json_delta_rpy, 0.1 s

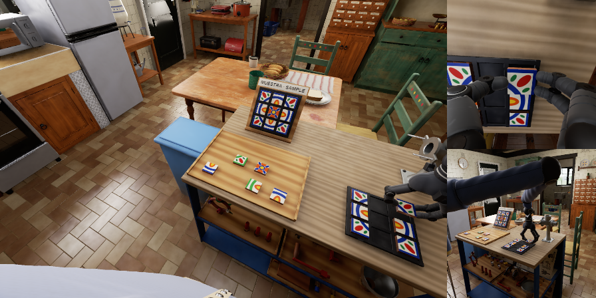R 691 -386 41, 0 -3 -100, 0 -100 3, 48, tips 0 -35 161, 15 35 164, -15 35 164. Base. Camera 128 30 646, 62 33 -71, 46 -89 -1

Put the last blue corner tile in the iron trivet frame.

{"arm": {"position": {"x": -0.5, "y": 0.2, "z": -5.3}, "grip": 0.22}}
